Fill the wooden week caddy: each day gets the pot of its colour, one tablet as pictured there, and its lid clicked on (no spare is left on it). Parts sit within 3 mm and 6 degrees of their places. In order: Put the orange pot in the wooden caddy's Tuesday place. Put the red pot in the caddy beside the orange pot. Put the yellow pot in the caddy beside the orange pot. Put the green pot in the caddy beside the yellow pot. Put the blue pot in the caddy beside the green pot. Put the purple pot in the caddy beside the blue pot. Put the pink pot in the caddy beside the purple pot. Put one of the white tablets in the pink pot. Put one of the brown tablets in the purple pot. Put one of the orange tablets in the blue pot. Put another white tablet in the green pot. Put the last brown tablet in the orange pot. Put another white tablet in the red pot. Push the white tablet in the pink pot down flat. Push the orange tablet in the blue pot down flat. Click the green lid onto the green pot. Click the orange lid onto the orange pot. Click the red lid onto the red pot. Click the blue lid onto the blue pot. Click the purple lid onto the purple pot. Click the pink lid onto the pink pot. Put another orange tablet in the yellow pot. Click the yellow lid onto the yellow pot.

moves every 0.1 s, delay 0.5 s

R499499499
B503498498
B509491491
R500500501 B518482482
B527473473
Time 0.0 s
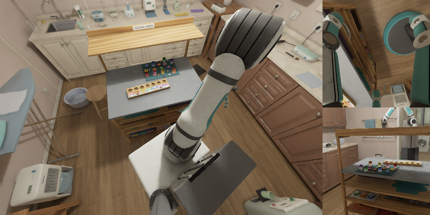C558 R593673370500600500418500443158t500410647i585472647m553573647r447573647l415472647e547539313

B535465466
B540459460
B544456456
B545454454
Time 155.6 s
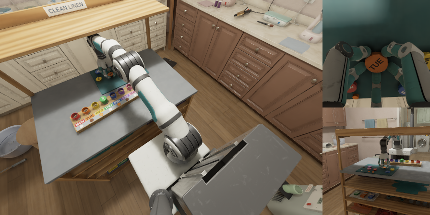C558 R406662420499600501410499544039t500472646i527491646m517522647r484522646l474492647e471579343

R493487445500519500500
R492486445499519500500
R491485446499519500500
R491484448499519500500
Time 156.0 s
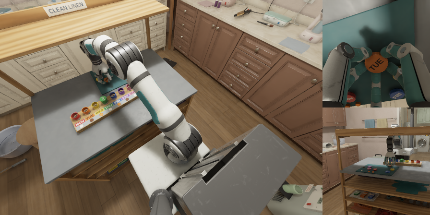C558 R402660401499600503422497563036t500474646i525491646m515521646r485520646l476492646e472564331

R492484449499518500500
R493485453499517500500
R494487459499515500500
R495489467499513500500
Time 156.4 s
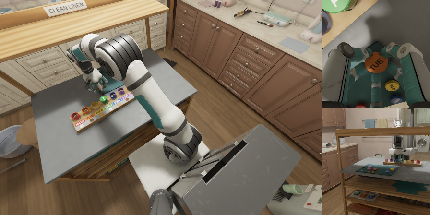C558 R398655378500600503443497582036t500474646i525491646m515521646r485520646l476492646e474553319

R496491475499510500500
R498494486
Rm490485491r512485490l514505493
hold
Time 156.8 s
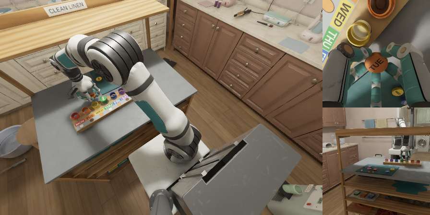C558 R395649358500600503465498594036t500474646i525491646m515521646r485520646l476492646e477547309

hold
R498501489
R493503478
R491504472
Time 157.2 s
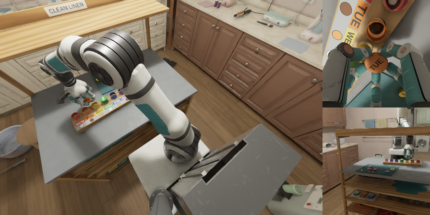C558 R393647351501600502473498596036t500474646i525491646m515521646r485520646l476492646e477546306

R492504475
R496503485
R499500495
R501499499
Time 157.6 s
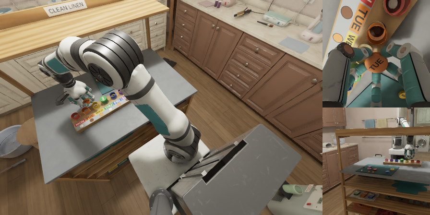C558 R392647346501600502473498596035t500474646i525491646m516521646r485520646l476492646e476546305

hold
hold
hold
R501498500
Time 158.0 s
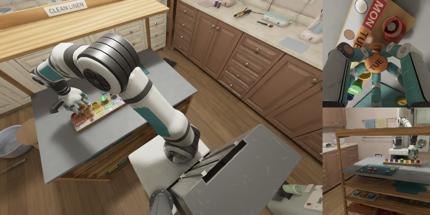C558 R389649340501600502473498596035t500474646i525491646m516521646r485520646l476492646e475546303

hold
Rt500514493i483507491l513504494
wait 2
R501503500
R502507500
R502509500
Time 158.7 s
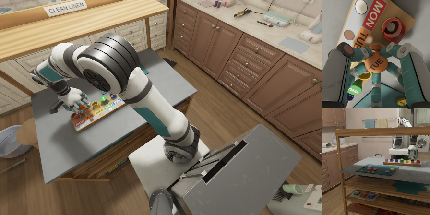C558 R389649340501600502473498596035t500474646i525491646m516521646r485520646l476492646e475546303

R502507500
R501507500
R501508500
R502510500
R502512500
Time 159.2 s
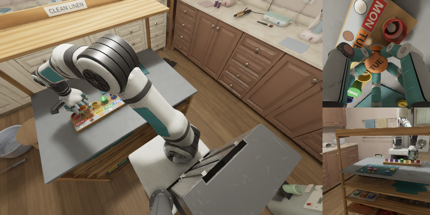C558 R389651340501600502473498596035t500474646i525491646m516521646r485520646l476492646e475546303

R502512500500501500500t500512495i483506492m489485492r511484491l515505492
hold
hold
R501505500t500509496i487504494m492489494r509488494l511504495
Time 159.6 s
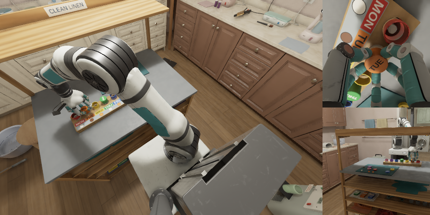C558 R388653340500600502473498596035t500474646i525492646m515521646r485521646l476492646e473547304

R502500500t500503499i495502499m497496499r503496499l504501499
R502499500t500499500i501500500m501500500r500500499l500500501
R502499500r500500499l499500500
R502499500m500500499r500500499
Rt500499499i500500499m500501499r500500499l499500499
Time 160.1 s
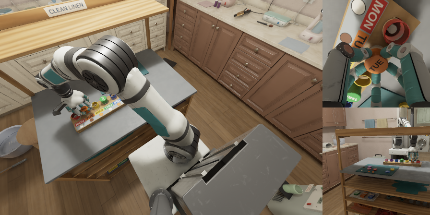C558 R388654340500600502474498597035t500474646i525492646m515521646r485520646l476492645e473547304

R501496500t500497500i502499500m501502500r499502500l498499500
R501493500t500494500i505498500m503504500r496505500l495498500
R502489500i506498501r496505501l495498501
R502487501i504499501r498504501
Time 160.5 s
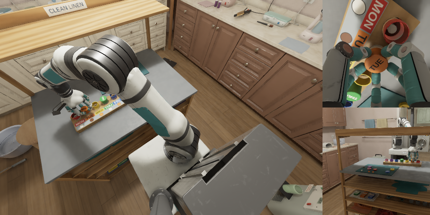C558 R389653340500600502474498597039t500472646i527491646m517523646r484522646l474492646e474547303

R504485507500499500500t500499501
R506485515501498500500
R508489526501498501500
R510494535501497501500l499500500
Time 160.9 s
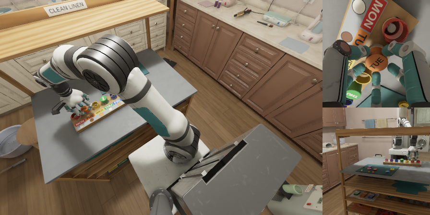C558 R389651340500600502474498597048t500467646i531489646m519526646r481526646l470490646e475546303

R511500542502496501500
R512504547503496502500
R513508551503496502500
R513511553503496501500
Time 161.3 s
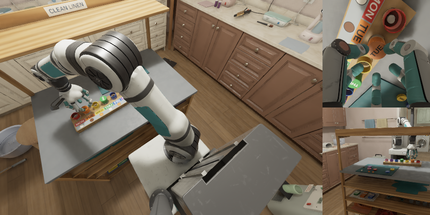C558 R391645346500600503472497596051t500466647i533489647m519527646r480528647l468490646e477545304

R512512553504495502500
R512513553504495502500
R513513553504495502500
R513513553504494502500
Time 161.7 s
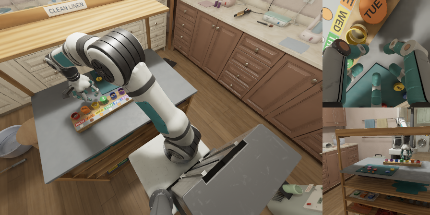C558 R395647366498600506466494594051t500466647i533489647m519527646r481528647l468490646e477548312

R513512553504494501500
R512511554503495501500
R512511554503495502500
R512509554503496502500
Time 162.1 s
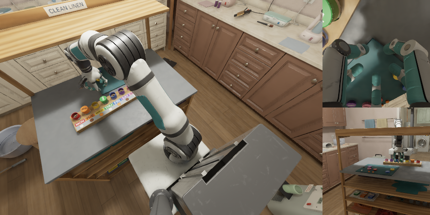C558 R400653389495599510460489591051t500466647i533489647m519527646r481528647l468490646e476553322

R512506554503496501500
R512504554503496501500
R511501550502496501500
R510496545501497501500
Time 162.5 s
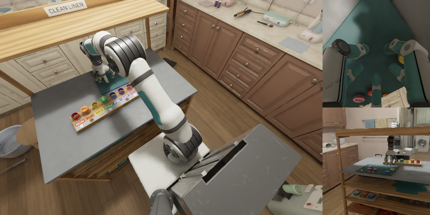C558 R405659412492599513453484587051t500466647i533489647m519527646r481528647l468490646e476563333

R508494537501498501500
R506494528501498501500
R504495515
hold
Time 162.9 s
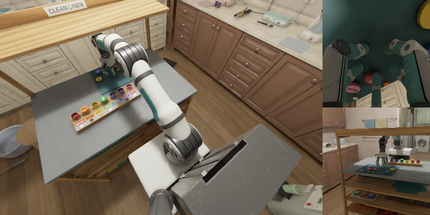C558 R409661435490598516448481583051t500466647i533489647m519527646r481528647l468490646e476577345

hold
hold
hold
hold
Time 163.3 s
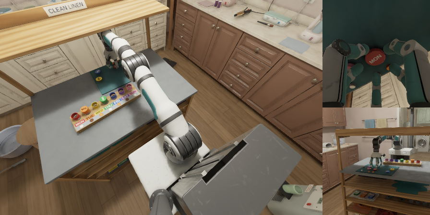C559 R412659447489598516446481582051t500466647i533489647m519527646r481528647l468490646e476591352

R501505500500500499500
R500511500499500499500
R500513499498500499500
R501509498498500499500
R504504495497500498500
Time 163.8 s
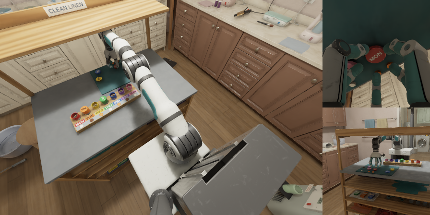C558 R412659447489598516446480582051t500466647i533489647m519527646r481528647l468490646e476590352

R508502490495500497500
R510501486494500496500
R512501484494500495500t500499500
R513502482494500496500
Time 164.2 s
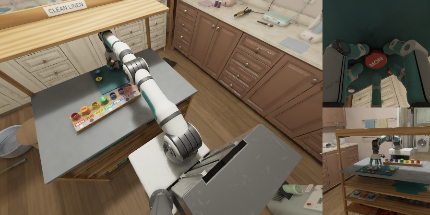C558 R412664447490599514445483582051t500466647i533489647m519527646r481528647l468490646e475597353

R513501483495500497500
R511500485496500498500
R509499488
R505499494500500500500
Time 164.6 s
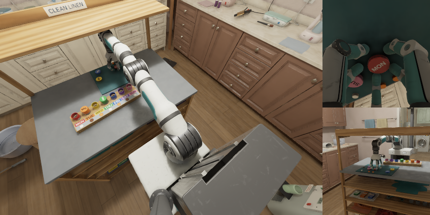C558 R415665442496600506445493583051t500467647i533489647m520527646r480528647l468490646e475597354

R500499501
R499499503501500501500
R500499501
hold
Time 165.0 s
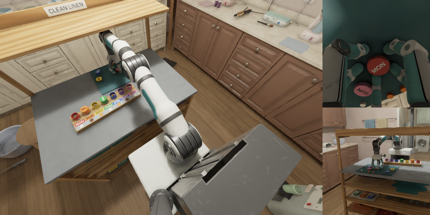C558 R419665436499600501444499583052t500466647i533489647m520527646r480528647l468490646e476588351

hold
R500498500t500502500i498501500r501498500l501500500
R500498501500500499500t500505500i495502500m498497500r503495500l504501500
Rt500505500i495502500
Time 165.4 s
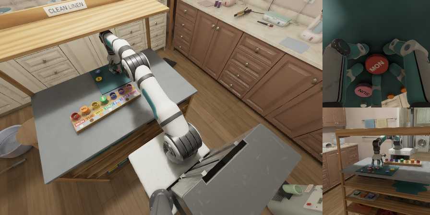C558 R419665436498600502444498583052t500466647i533489647m520527646r480528647l468490646e476588351

Rt500505500i495502500m498497500r503495500l504501500
R501499499t500505500i494502500m498497500r503495500l504501500
Rt500505500i495502500m498497500r503495500l504501500
Rt500500499i499500499m498497500r500499499l504501500
Rt500500499m498497500l501500500
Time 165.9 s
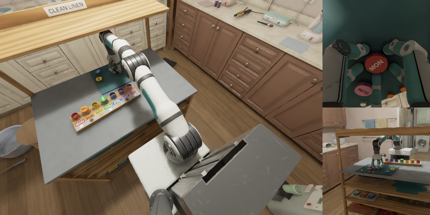C558 R418665437499600502444498583047t500469647i530490647m519526646r482525647l469490646e476589352

R502496499t500502499i497501499m501500500r502497499
R502492496t500507498i490503497m497495498r506491497l507503497
R499491487t500512495i484505493m492490494r511486493l514505493
R494493476501500501500t500515493i480506490m489485491r513482489l519506490
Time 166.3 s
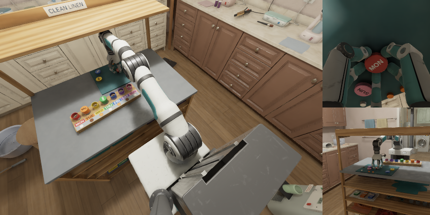C558 R418665437499600502444498583039t500473647i526492647m516523646r484522648l473491647e476589352

R490495465502500500500t500514494l518506491
R487497458502500500500
R484496453502501500500m490487492
R482494450502501500500
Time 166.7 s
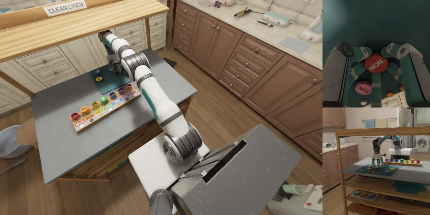C558 R418663434499600502444498583037t500474646i525492647m516522646r484522647l475492646e476585350

R481490448501501499500
R480489448
R480487449500501499500
R480486449
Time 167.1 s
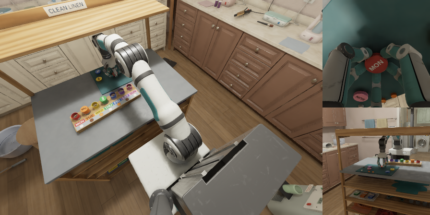C558 R412662418499600505445495583036t500475646i524492647m515521646r485522647l475492646e475570339

R479485449499501500500
R479485449499501500500
R479486450499501500500
R480486449498501500500
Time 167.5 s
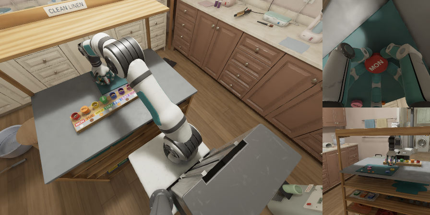C558 R403658396501600507446495584036t500475646i524492647m515521646r485522647l475492646e474559327

R480487449498501500500
R481489449498501500500
R481491448498501501500
R482493449
